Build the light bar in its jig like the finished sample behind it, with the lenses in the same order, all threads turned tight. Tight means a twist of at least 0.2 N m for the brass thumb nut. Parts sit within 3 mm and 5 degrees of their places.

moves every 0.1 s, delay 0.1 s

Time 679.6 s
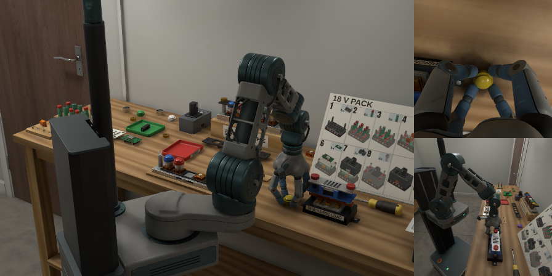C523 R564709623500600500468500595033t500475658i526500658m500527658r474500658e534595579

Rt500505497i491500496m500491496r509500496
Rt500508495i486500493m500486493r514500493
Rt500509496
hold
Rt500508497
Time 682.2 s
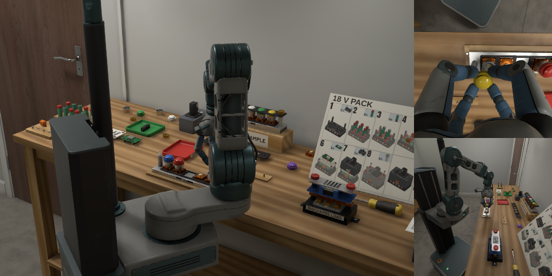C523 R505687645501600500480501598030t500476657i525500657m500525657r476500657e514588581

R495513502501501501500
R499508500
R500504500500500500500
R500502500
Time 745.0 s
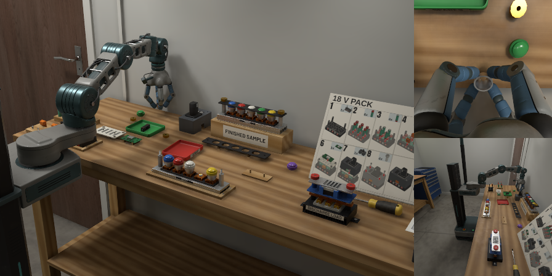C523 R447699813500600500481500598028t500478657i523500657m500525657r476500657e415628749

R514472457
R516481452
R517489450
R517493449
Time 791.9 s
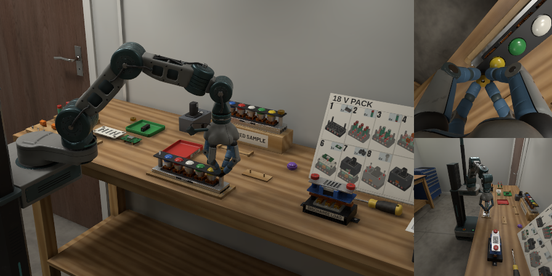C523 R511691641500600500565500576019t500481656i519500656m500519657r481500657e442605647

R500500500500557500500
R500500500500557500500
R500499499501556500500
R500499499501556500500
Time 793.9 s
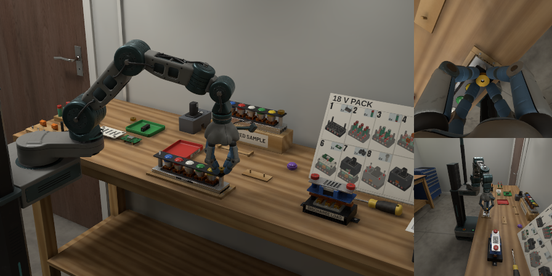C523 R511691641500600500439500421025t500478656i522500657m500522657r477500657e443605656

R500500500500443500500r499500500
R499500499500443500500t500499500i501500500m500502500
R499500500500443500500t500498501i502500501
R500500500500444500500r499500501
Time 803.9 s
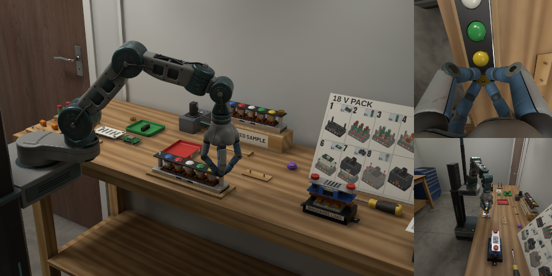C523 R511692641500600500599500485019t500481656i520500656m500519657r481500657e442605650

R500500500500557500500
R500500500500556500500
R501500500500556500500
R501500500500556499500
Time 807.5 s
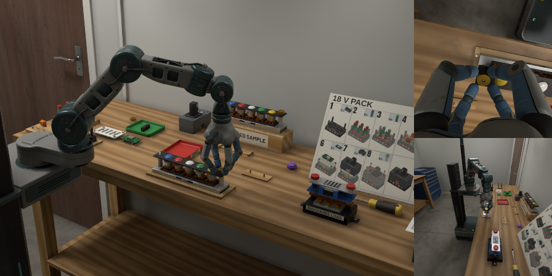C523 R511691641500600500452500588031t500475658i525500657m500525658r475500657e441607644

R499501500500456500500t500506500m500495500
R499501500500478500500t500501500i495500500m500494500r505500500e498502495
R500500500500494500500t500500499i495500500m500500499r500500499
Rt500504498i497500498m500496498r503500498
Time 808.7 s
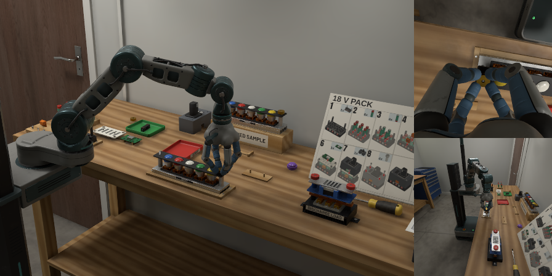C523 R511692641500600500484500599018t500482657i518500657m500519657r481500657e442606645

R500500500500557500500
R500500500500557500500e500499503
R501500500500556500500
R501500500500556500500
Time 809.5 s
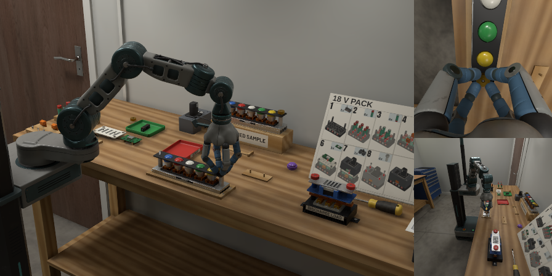C523 R511692641500600500599500516018t500482657i518500657m500519657r481500657e442605649

R501500499500557500500e500499503
R501500499500557499500
R501500499500557499500
R500500499500557500500
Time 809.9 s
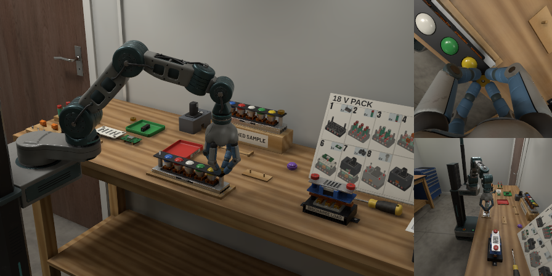C523 R511692641500600500578500438018t500482657i518500657m500519657r481500657e443605651

R500500499500556500500
R500500499500556500500
R500499499500557500500
R500500499500557500500
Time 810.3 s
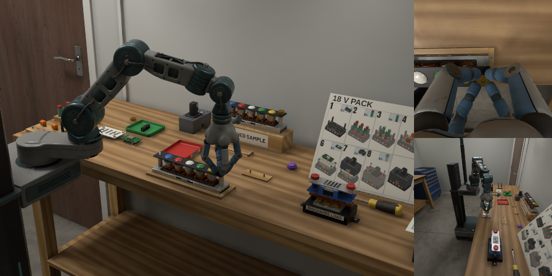C523 R511692641500600500507500400018t500482657i518500657m500519657r481500657e443605654

R500500499500557500500
R500499499500556500500t500508496i488500494m500488494r512500494e499501503
R499499499500556500500t500501500i501500500m500501500r501500500
Rt500498500i502500500m500502500r498500500
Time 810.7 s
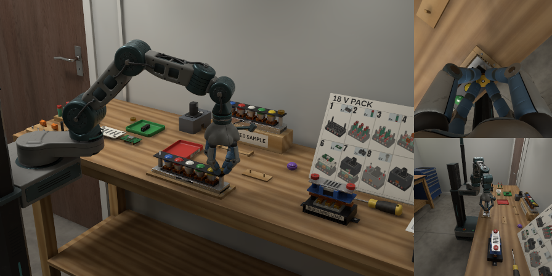C523 R511692641500600500431500428018t500482657i518500657m500519657r481500657e444606656

R500499500499489500500t500496500i504500500m500504500r496500500
R500499500499456500500t500496499i504500499m500504499r496500499
R500498500500445500500i503500500m500503500
R499498500500444500500
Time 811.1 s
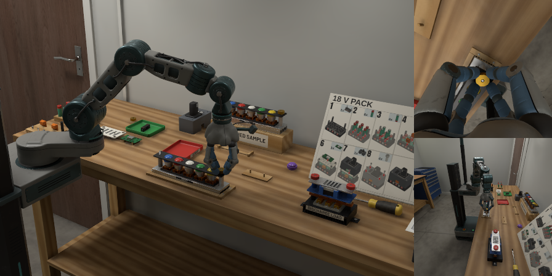C523 R511691641500600500432500427026t500478657i522500657m500523657r477500657e443605656

R499498501500444500500t500498500
R500499501500445500500i501500500
R500499500500445500500i501500500r500500501e499499491
R500500500500444500500
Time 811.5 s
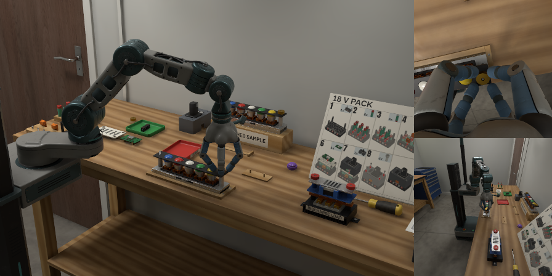C523 R511691641500600500507500400030t500476657i524500657m500525657r476500657e443605654

R500500499500444500500
R500500500500445500500
R500500501500445500500
R500500500500445500500r499500500
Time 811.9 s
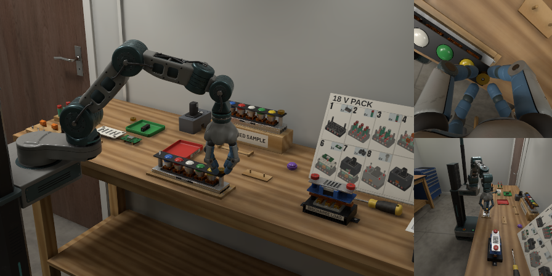C523 R511691641500600500578500437030t500475657i525500657m500525657r476500658e442604651

R500500500500445500500
R500500500500445500500
R500500500499445500500e499503492
R500500500499445500500
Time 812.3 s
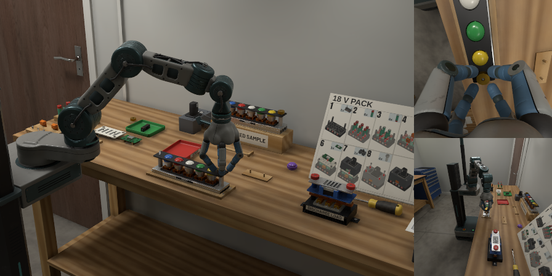C523 R511691641500600500599500513030t500475657i525500657m500525657r475500658e442605649

R500501500500445501500
R500501501500444501500
R500502500500444500500
R500502499500445500500t500504500i496500500m500495500r505500500
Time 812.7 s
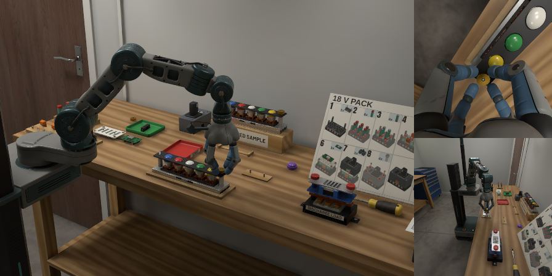C523 R511691641500600500549500587030t500475657i525500657m500525657r475500658e442606646

R500501500500445500500
R500501501500457500500t500504500r505500500
R500500500500479500500t500504500i496500500r505500500
R500500499t500499500i501500500m500501500r503500500
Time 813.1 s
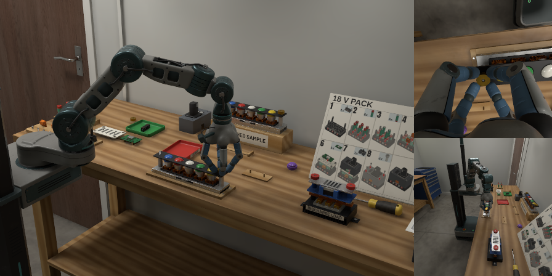C523 R511692641500600500486500599024t500478657i522500657m500521658r479500658e442607645

Rt500505497i492500496m500490495r509500495
R499500500500500500500t500510494i483500491m500480490r518500490
Rt500513493i479500489m500478488r521500488
Rt500509496i484500493m500483492r516500492
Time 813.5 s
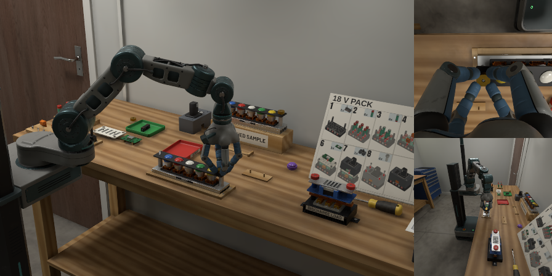C523 R511692641500600500482500598021t500480656i521500657m500520657r481500657e442607645

R499499500500513500500t500511495i481500491m500480490r519500490
R500499500500535500500t500512494i479500489m500478488r522500488
R500499500500543500500t500513494i478500488m500477488r523500487
R500499500500535499500
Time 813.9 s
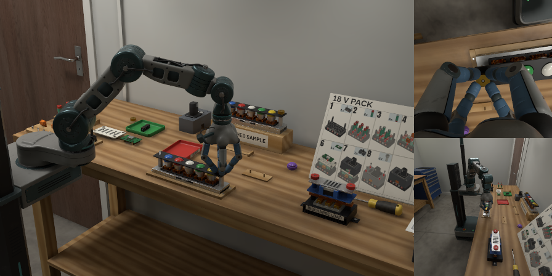C523 R511692641500600500505500600019t500481656i519500656m500519657r481500657e442607645

R500499500500524499500
R500499500500519500500
R500499500500517501500e501501498
R500499500500516500500
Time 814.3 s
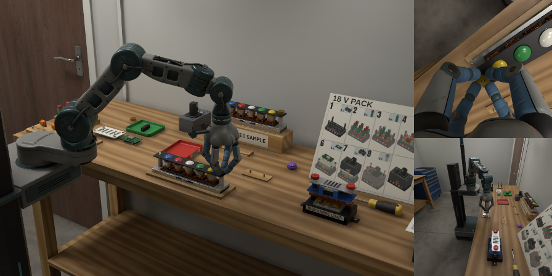C523 R511692641500600500545500589019t500481656i519500656m500519657r482500657e442606646

R500499499500516500500
R500499500500517500500
R500499500500517500500
R499499500500516500500
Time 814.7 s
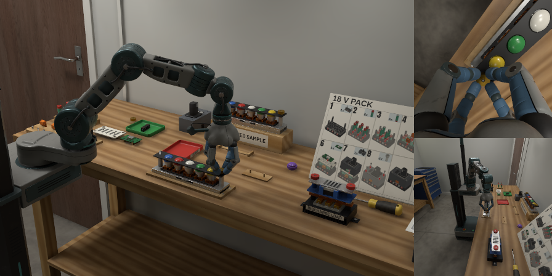C523 R511692641500600500565500576018t500481656i519500656m500518657r482500657e442606646

R500499500500516500500
R500499500500517500500
R500499500500517500500
R500499500500516500500
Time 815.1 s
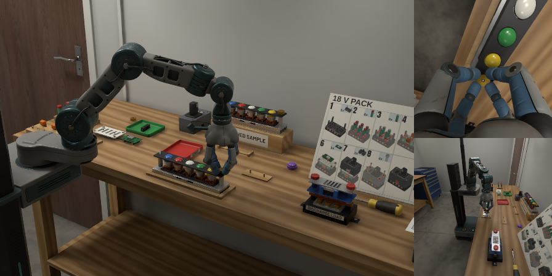C523 R511692641500600500583500555018t500481656i519500656m500518657r482500657e442605647

R500499500500516500500
R500499500500517500500i479499488r521499488
R499499500500515500500
R499499500500510500500
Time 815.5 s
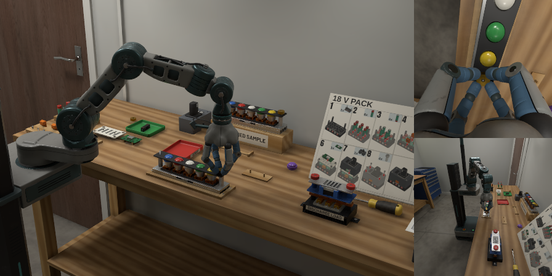C523 R511692641500600500593500537018t500481656i519500656m500518657r482500657e442605648

R500499500500507500500
R500499500500506500500
R500499500500506500500
R500499500500506500500
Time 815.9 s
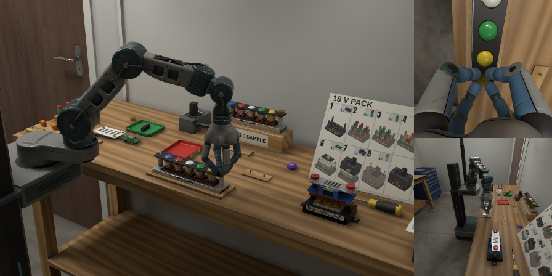C523 R511692641500600500597500526018t500481656i519500656m500518657r482500657e442605648

R500499500500506500500i479499488m499479488r521499488
R500499500500506500500i479499488m499479488r521499488
R500500500500506500500i479499488m499479488r521499488
R500500500500506500500i479498488m499479488r521498488
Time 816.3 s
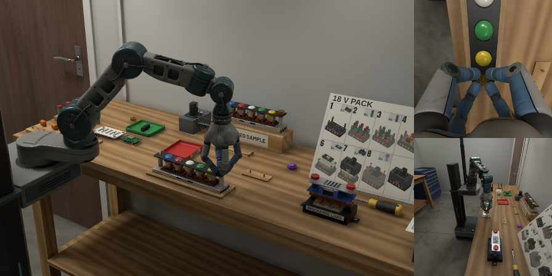C523 R511692641500600500598500518018t500481656i519500656m500518657r482500657e442605648

R500499500500506500500i479498488m499479488r521498488
R500499500500506500500i479498488m499479488r521498488
R500499500500506500500i479498488m499479488r521498488
R500499500500506500500i479498488m499479488r521498488
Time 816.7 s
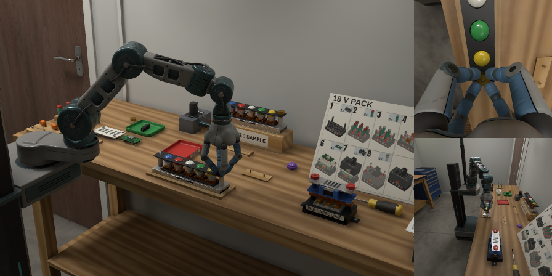C523 R511692641500600500599500510018t500481656i519500656m500518657r482500657e442605649

R500499500500507500500i479498488m499479488r521498488
R500499500500507500500i479498488m499479488r521498488
R500500500500506500500i479498488m499479488r521498488
R500500500500506500500i479498488m499479488r521498488
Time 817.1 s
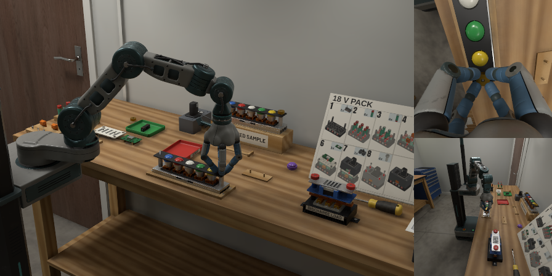C523 R511692641500600500600500502018t500481656i519500656m500518657r482500657e443605649

R500499500500509500500i479498488m499479488r521498488
R500499500500513500500i479498488m499479488r521498488
R500500500500496500500i479498488m499479488r521498488
Ri479497488m499479487r521497488
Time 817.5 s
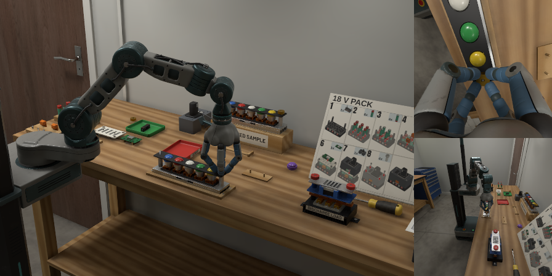C523 R511692641500600500599500489018t500481656i519500656m500518657r482500657e443605649

Ri479497488m499479487r521497488
Ri479497488m499479488r521497488
Ri479497488m499479488r521497488
Rt500507497i488498494m499488494r512498494
Rt500501500i499500500m500499500r501500500
Rt500498500i502500500m500502500r498500500
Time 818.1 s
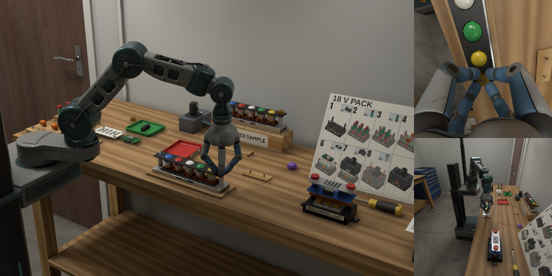C523 R511692641500600500600500498022t500479657i521500657m500520657r480500657e443605649

hold
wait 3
R500493501
R498486503t500494500i506500500m500507500r492500500
R491485514500496500500t500484500i515500500m500517500r483500500
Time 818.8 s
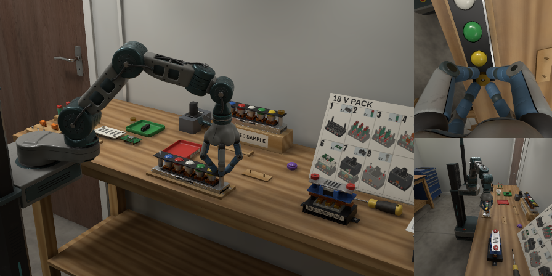C523 R511691641500600500600500498023t500478656i522500656m500520657r480500657e442605649

R484489528500492500500t500485501i515500501m500517501
R478494540499489500500
R474496546499488500500t500496501i506500501
R472497548500487500500
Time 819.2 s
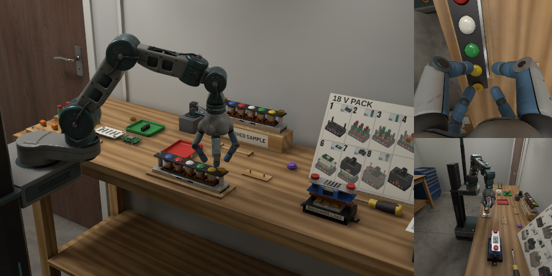C523 R505686651500600500600500508053t500464657i535500657m500536657r464500657e436599655

R472498549501487501500
R472500549500487501500r499500500
R472500549500487500500
R472500549500487500500e482493514
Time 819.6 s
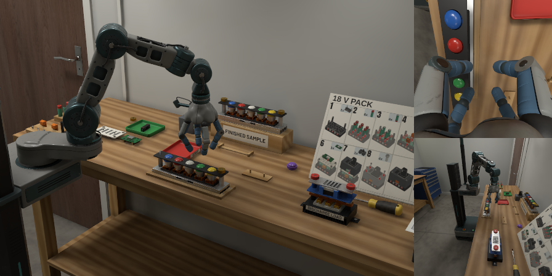C523 R493685672500600500596500527056t500462657i538500658m500538657r463500657e426594663

R472500549500487501500
R472500548500487501500
R472500549501487501500
R472500549501487501500
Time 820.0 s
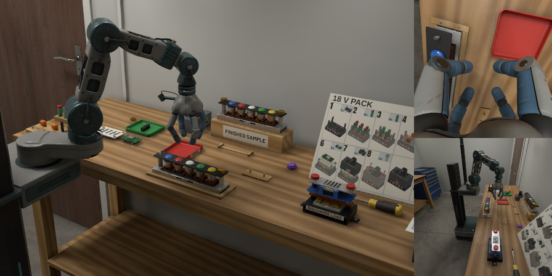C523 R481686693501600499589500545056t500462657i538500658m500538657r462500657e419591670

R472500548500487501500
R472500548500487500500
R472500549500487500500
R473499549501487500500
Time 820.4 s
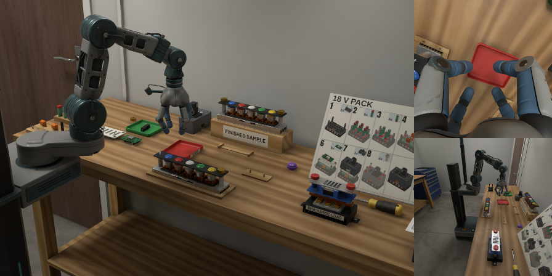C523 R469686714500600499579500561056t500462657i538500658m500538657r462500657e414590678

R473500549501488501500
R472500548500488500500
R472500548500487500500
R472500549500487500500
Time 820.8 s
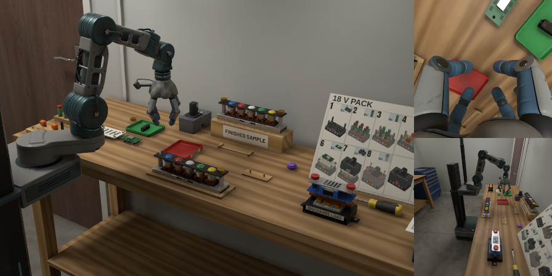C523 R457685735500600500567500575056t500462657i538500658m500538657r462500657e411590688

R472500549500487500500
R472500548500487500500
R472500548501487500500
R472501548501487501500
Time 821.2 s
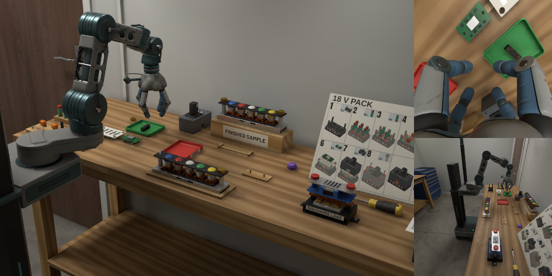C523 R444685758501600499549500587056t500462657i538500658m500538657r462500657e408592704

R472501549501487501500
R472503548500487500500
R473506548500487500500e494513534
R473511547501487500500e494516535
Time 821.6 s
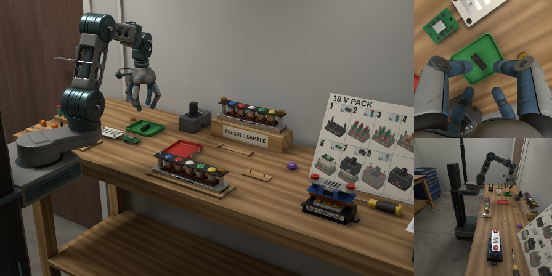C523 R433686776500600499533501594056t500462657i538500658m500538657r462500657e406595715

R475515544501487500500e492517535
R479520536501489500500e493516531
R485524526501491500500e496515525
R493522514501494500500e499511515
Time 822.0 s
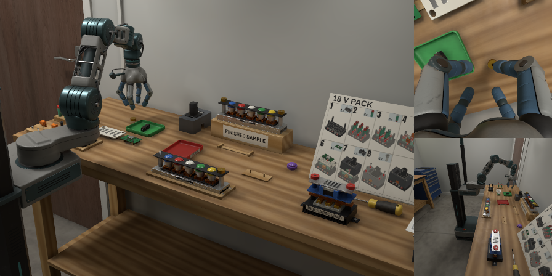C523 R422694796500600499514501599056t500462657i538500658m500538657r462500657e403604733

R497517506501496500500
R499509501
R500503499500499500500
hold
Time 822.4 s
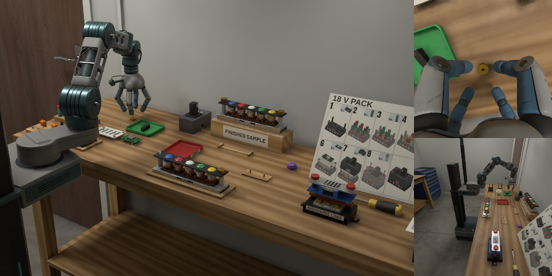C523 R420700799500600500508500600056t500462657i538500658m500538657r462500657e403606735

hold
R498505499
R497511498t500505500i495500500m500495500r505500500
R498517499r509500500
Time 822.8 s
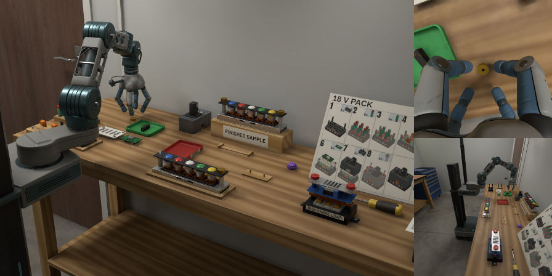C523 R420701798500600500508500600056t500462657i538500658m500538657r462500657e403606735

R500518500t500505500i495500500m500495500r504500501
R500516499t500505500i495500500m500495500r504500500
R500510499t500501500i498500500m500498500
R500505500t500505498i492500497m500492497r508500497
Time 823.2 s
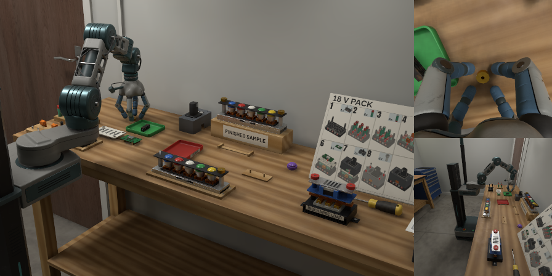C523 R420708798500600500508500600045t500468657i533500658m500532657r468500658e403608737

Rt500502499i496500499m500497499r504500499
Rt500507498i490500497m500490497r509500497
Rt500502501i498500501m500499501r501500501
Ri498500502m500499502r501500502
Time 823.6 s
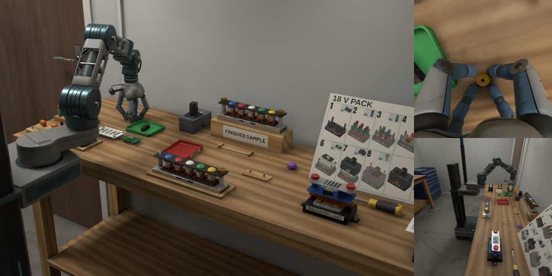C523 R420709798500600500508500600036t500472656i526500656m500527656r473500656e404609737

Rt500501502i499500502m500500502r500500502
Rt500503501i497500501m500498501r502500501
Rt500505500i495500500m500496500r504500500
Rt500506500i495500500m500495500r505500500
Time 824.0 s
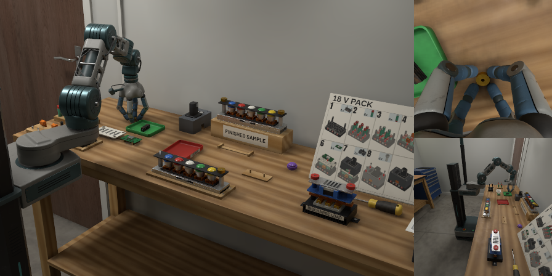C523 R420709798500600500508500600029t500476658i522500658m500524657r476500657e404609737

Rt500506500i495500500m500495500r505500500
Rt500505500i497500500m500495500r505500500
Rt500502499i496500499m500497499r503500499
Rt500506496i489500494m500490495r510500495
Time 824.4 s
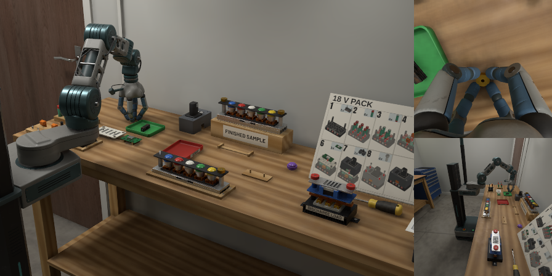C523 R420709798500600500508500600022t500480658i520500658m500521658r479500658e404609737

Rt500511494i483500491m500483491r516500491
Rt500512494i481500490m500482490r518500490
hold
hold
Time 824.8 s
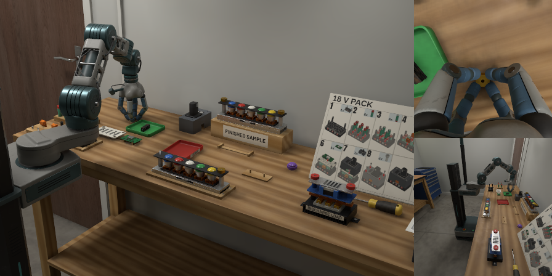C523 R420709798500600500508500600019t500481657i519500657m500519657r480500657e404609737

R500492499
R500483498500499500500t500509496i485500492m500486493r514500493
R501474495t500507497i488500494m500489495r511500495
R504468489500498500500
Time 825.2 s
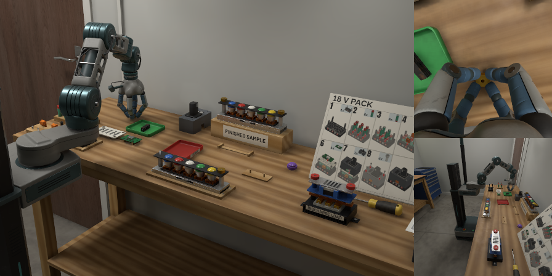C523 R420703797500600500507500600020t500481657i519500657m500519657r480500657e403606735

R508465477500497500500
R512466465500497500500t500508496i487500493m500487494r513500494
R514474456500497500500t500509496i485500492m500486493r514500493
R515482451499497500500t500510495i483500491m500484492r516500492
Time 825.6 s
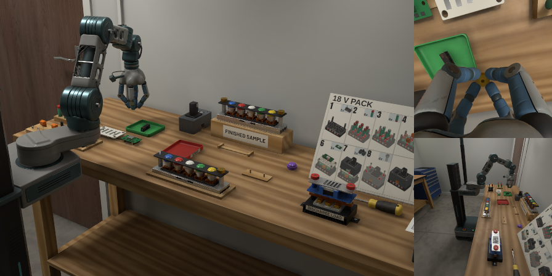C523 R423690786500600501503499600020t500481657i519500657m500520657r480500657e403599724

R516489449499497500500t500511495i482500491m500483491r517500491
R517494448499497500500
R517497448499497500500
R517499448499497500500
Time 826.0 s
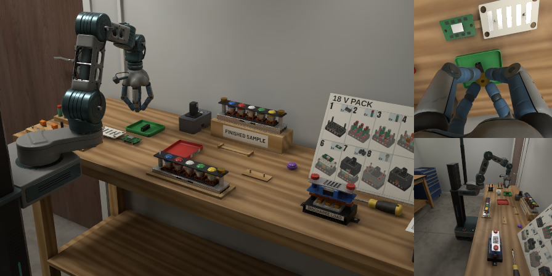C523 R430686764501600500499500600019t500481657i518500657m500519657r480500657e405592705

R517500448500497501500
R517500447500497501500
R517499447499497500500
R516499448499497500500e499497462
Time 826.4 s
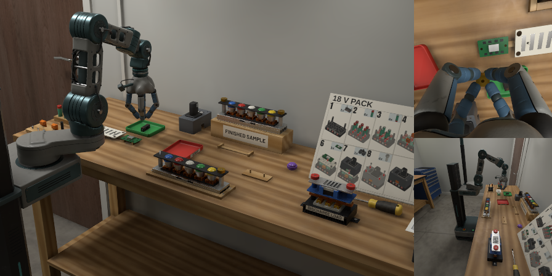C523 R439686739500600501494499600019t500481657i518500657m500519657r480500657e404589684

R516500448499497500500e499497463
R517500447499497500500
R517500448499497500500
R517500448500498500500
